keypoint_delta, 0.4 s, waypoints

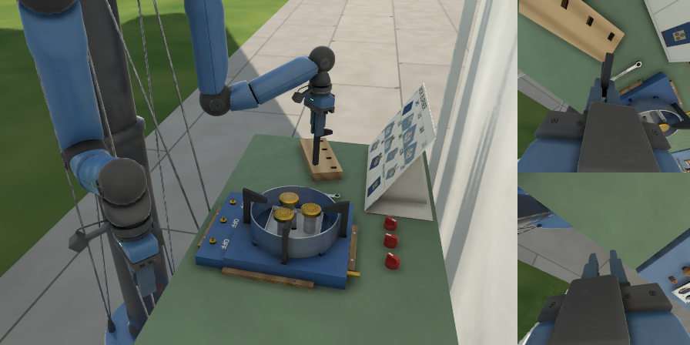R -222 587 576, 0 100 -1, 59 -1 -81, 24. L 173 585 1209, 0 100 1, 45 1 -90, 12. Base. Camera 768, -1 52 85, 100 1 0

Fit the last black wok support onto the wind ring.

R500500500 L484497445487501512524501495 B500500500
